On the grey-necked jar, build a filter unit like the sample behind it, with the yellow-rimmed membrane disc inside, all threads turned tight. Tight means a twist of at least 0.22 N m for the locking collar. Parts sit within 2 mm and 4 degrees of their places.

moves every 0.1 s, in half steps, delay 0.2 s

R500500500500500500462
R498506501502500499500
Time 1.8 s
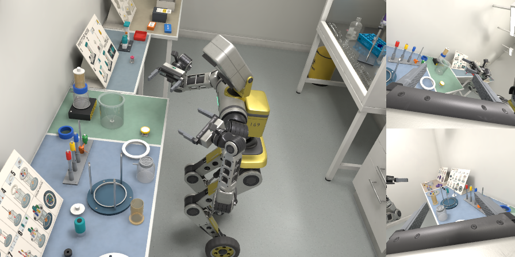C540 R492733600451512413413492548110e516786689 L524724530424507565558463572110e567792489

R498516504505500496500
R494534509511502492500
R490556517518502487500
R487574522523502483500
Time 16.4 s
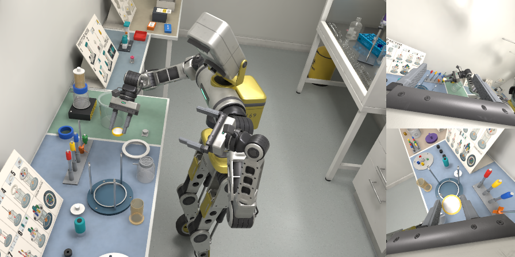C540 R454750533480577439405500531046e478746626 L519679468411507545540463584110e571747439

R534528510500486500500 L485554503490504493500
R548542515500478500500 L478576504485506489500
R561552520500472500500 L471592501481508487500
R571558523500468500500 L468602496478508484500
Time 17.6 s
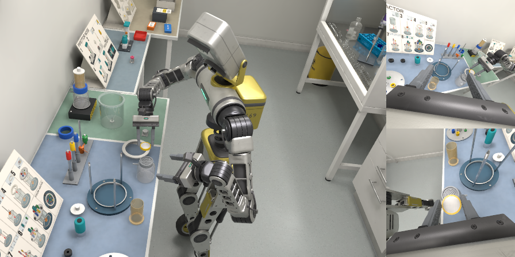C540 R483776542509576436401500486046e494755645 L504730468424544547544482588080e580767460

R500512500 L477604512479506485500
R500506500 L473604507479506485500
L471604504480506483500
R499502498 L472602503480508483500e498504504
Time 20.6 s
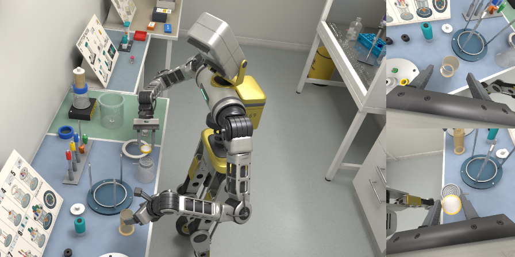C540 R484779543510577436401501486046e495756645 L480784459445577534552500585080e574769461

hold
R500502490 L495508504
R503504478 L490520507
R506512464 L481536514
R506518454 L473546517
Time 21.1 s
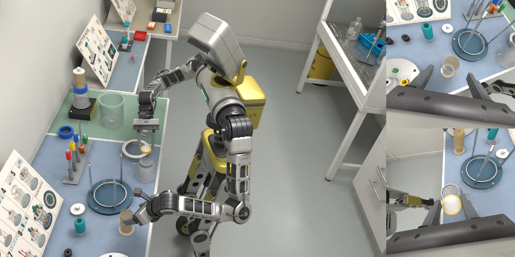C540 R484779542510577436401500486046e495756644 L480784459445577533552500585080e574769461

R505520462 L473548517
R505518476 L476544515
R503514490 L482532513
R500512497 L489520508
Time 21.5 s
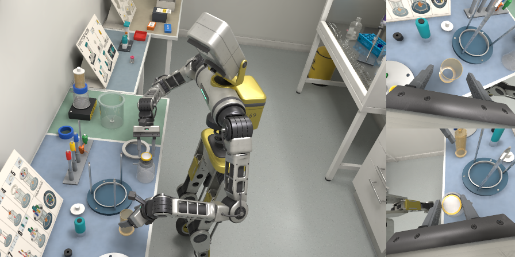C540 R485782534510577436401501485046e494760636 L476793462445577534552500585080e572771464

R500512500 L494510505e495506511
R500510500 L498504501
hold
R500502500
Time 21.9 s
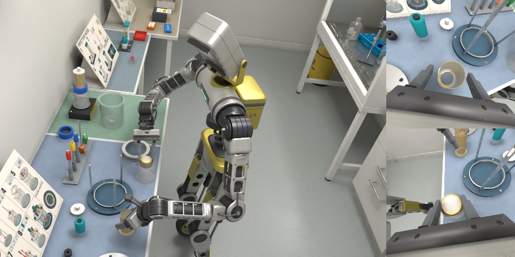C540 R486786532510577436401501486046e495761636 L472799465445577534552500585080e570773466

R500502500500500500520 L500500500500500500466
hold
hold
hold
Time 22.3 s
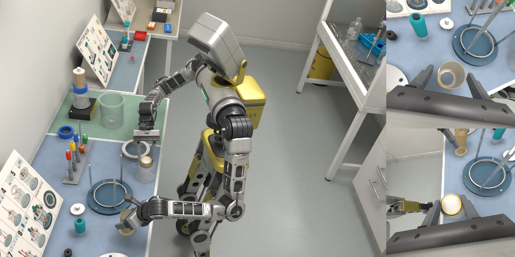C540 R485786532509576436401500486048e495761636 L472799465445577534552500585080e569773467

hold
L500500500500500500495
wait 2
Re492490503
Re474472512
Re462456515
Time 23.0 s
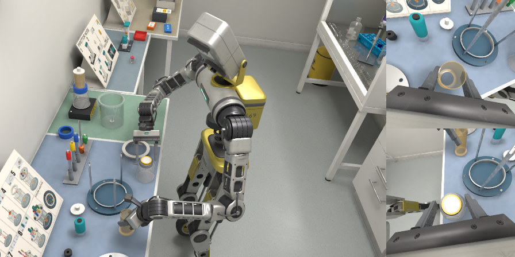C540 R485787532509576436401500486066e495761636 L472799465445577534552500585050e569773467

Re459450515
Re461450511
Re463450507
Re464448504
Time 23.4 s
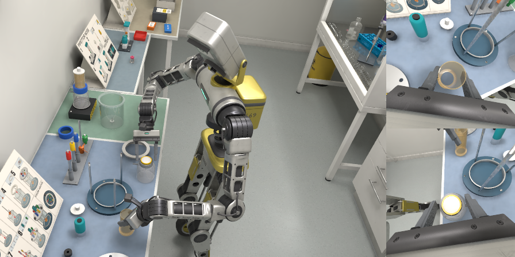C540 R485787532509576436401500486066e488753638 L472799465445577533552500585050e569773467

Re466448500
Re469450498
hold
R501500502e492486499
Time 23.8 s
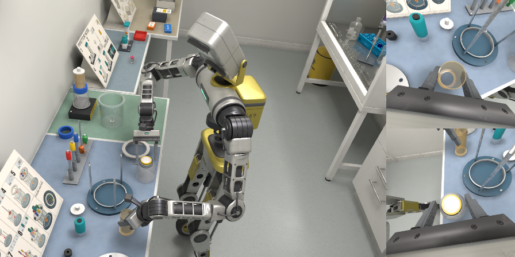C540 R485787532509576436401500486066e480742639 L472799465445577534552500585050e569773467

hold
hold
hold
R499492508 L500488500
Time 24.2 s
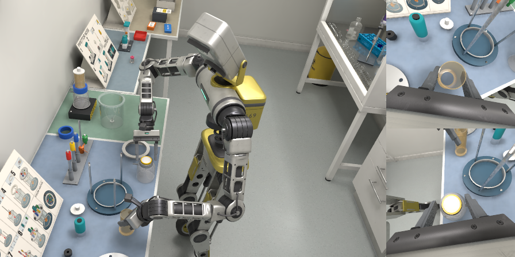C540 R485787532509576436401500486066e478737639 L472799465445577534552500585050e569773467

R494480519501500502517 L501472504
R480470534500506503500 L505452521500508500500
R464466546500512500500 L513440542500516500500
R442474552500524500500 L520442567500524500500e495496496
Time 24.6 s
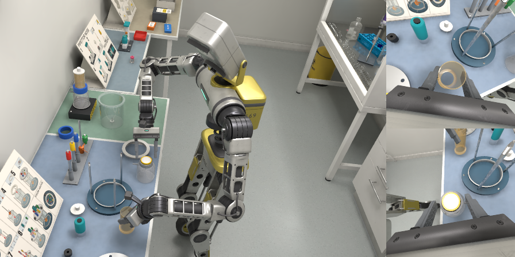C540 R485785534509577436401500486067e478736641 L472796465445577533552500585050e569773466

R423486554500532500500 L525448588500530500500e492500503
R413494554502536499500 L529452598501534502500e487500502
R410496556502536499500 L530452599502534499500e480500500
R406496558500534500500 L529452598502534499500e468500501
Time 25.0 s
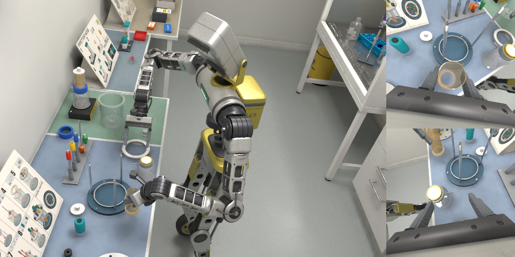C540 R470779546496577436400500506083e482730652 L477783482453577543568501573050e568771464

R406496558500534500500 L529452598500534500500e461502504
R406498558500534500500 L531452596500534500500e457492492
R406500558500536500500 L528452593501534502500e451482481
R411502558502536499500 L528456586503532500500e448476476
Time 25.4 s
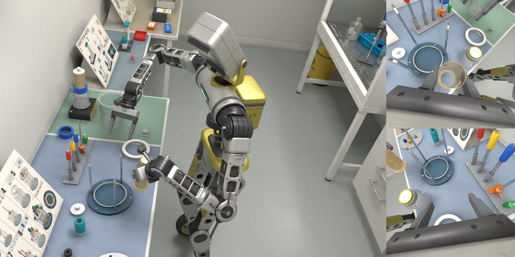C540 R450778559480577439405500532083e486726658 L483772503465577554584501554050e562772465

R414502555502538499500 L525466576502528499500e449482488
R417506553503538500500 L517484550502518499500
R423508551501536502500 L506502525500508500500
R428510547500536500500 L501512509
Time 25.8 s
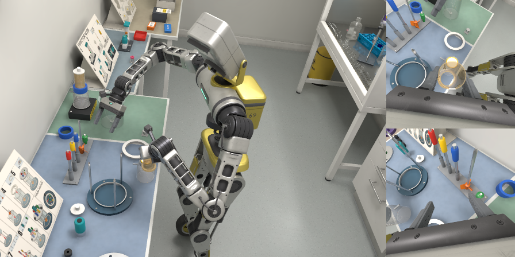C540 R430779571465578448418501557083e488725660 L489764521478577560594500534050e551768461

R429512549502536499500 L500514503
R424518553502536499500 L499512498
R418524555501536502500 L499508498
R422532552501536502500
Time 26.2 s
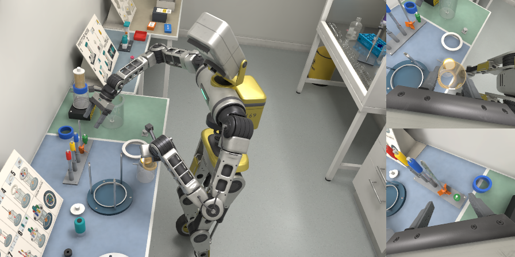C540 R414781582453578460436501577083e487726659 L489766523479577560595500532050e550768462

R431538548500536500500 L500500500
R439542542502534499500
R448542533503528500500
R463534517501516502500e484510472
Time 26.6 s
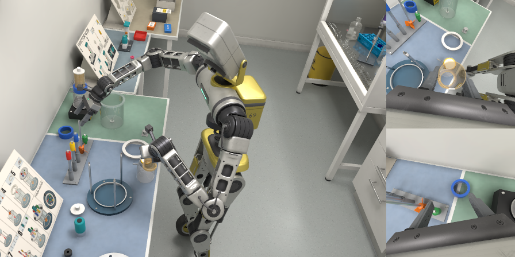C540 R399787592444578472456501590083e483729654 L489767523479577560595500532050e551768462

R481524504
R490512500
hold
hold
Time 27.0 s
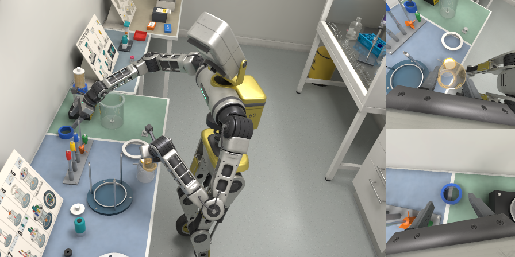C540 R391795596441578481468500595083e480732647 L489767523479577560595500532050e551768462

hold
hold
R496510498 L497500512
R489522495 L491502529
R480540493 L485506548
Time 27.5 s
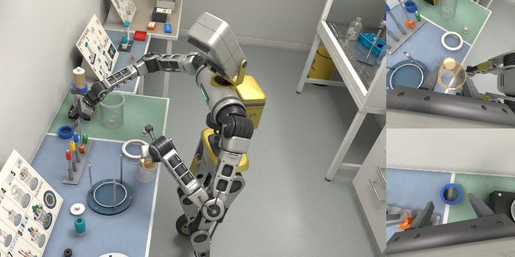C540 R390795596441578481468500595083e480733647 L489767523479577560595500532050e551768462

R471554491 L481510559
R473554490 L482512550
R476546490 L489512533
R481532494 L496512515
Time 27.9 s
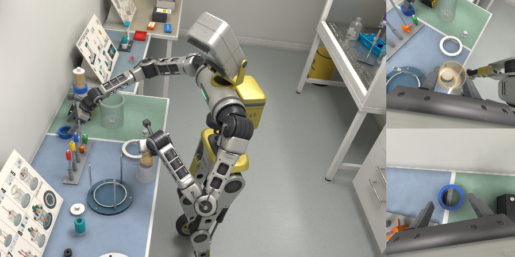C540 R385805594441579480468500595083e478736640 L486769534479577560595500532050e546770467

R486522495 L501510504
R492512499 L500510500
L500510500
R500500500 L500508500e506506505
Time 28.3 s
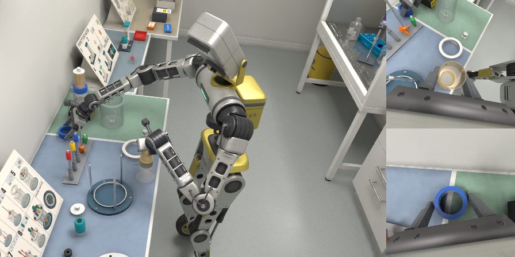C540 R382812593441578480468500595083e475740630 L485771537479577560595500532050e544771470

hold
hold
hold
R500500500500500500481 L500500500500502500522
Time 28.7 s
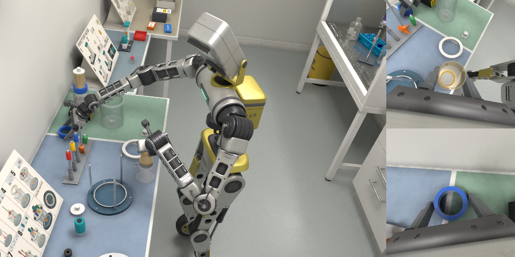C540 R382812593441578481468500595083e475740630 L485773537479577561595500532050e545772471

hold
L500500500500500500500
hold
R500500500500500500493
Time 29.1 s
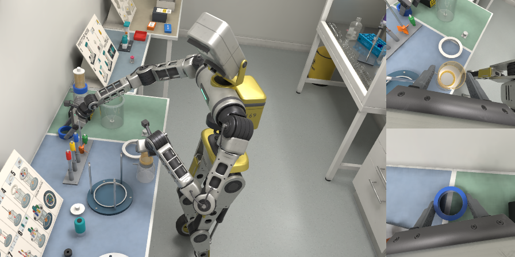C540 R382812593441578481468500595070e475740630 L485773537480577561595500531072e545772471

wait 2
R500488500 L502490493
R502472499 L505480484500502500538
R514448495500494500500 L512468466503500500500
R530430490500486500500 L517466455506498501500
R551422482500476500500 L519496459514496505500
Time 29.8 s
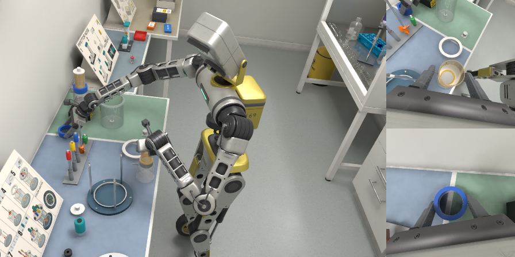C540 R382809593441578481468500595070e475739632 L485770535480577561595500531083e545771469

R568422475500468500500 L518532467525492511500e612516490
R576422472499466498500 L518556470531488512500e636518507
R578422471499464498500 L516566471531488512500
R576424469499464498500 L516572471529488513500
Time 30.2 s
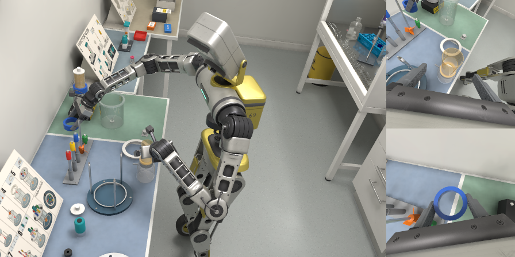C540 R392793590445578472453499588070e479732646 L489770526475568568594501534110e559771464

R578426468500464500500 L516572471529488513500
R580428464500462500500 L513562478528490512500
R583432461499462498500 L508550487524490510500
R585438458499462498500e513470521 L502536499512494506500
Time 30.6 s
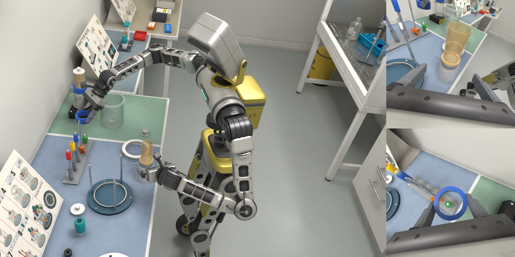C540 R407778584453578460435500576070e485725657 L492783521464551578591501542110e584772469

R586442455500462500500 L498524507
R585448450500462500500 L498512507500500500500
R586454448499460498500 L498504504
R587460446499460498500
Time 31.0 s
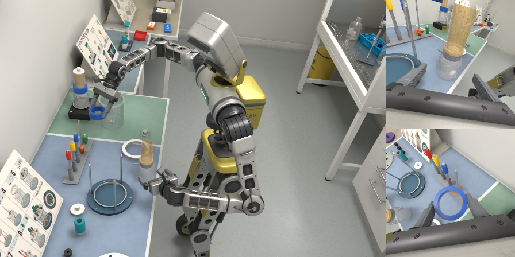C540 R428762575467578447414499552070e488719662 L494793519456537582588500547110e590772474

R588466444499462498500 L500500500
R588472438500462500500
R589478435500462500500
R588486434500462500500
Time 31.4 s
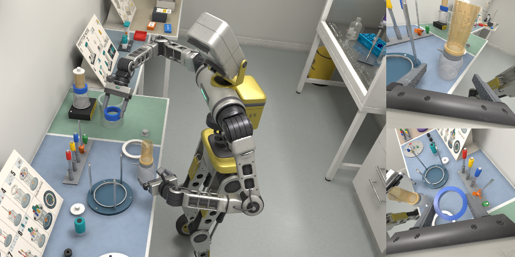C540 R447754563484578440403500525070e486717661 L493794519456537582588500547110e590773475

R588492431499462498500
R587498429499462498500e460504445
R584504429500464500500
R576508435500468500500
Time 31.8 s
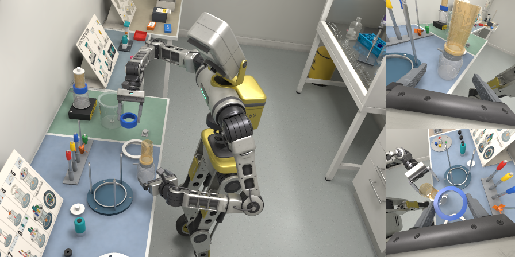C540 R466750549502578438400500496070e479718653 L493794519456537582588500547110e590773475

R565514443500474500500
R542516462500482500500
R520518483
R506516495499498498500
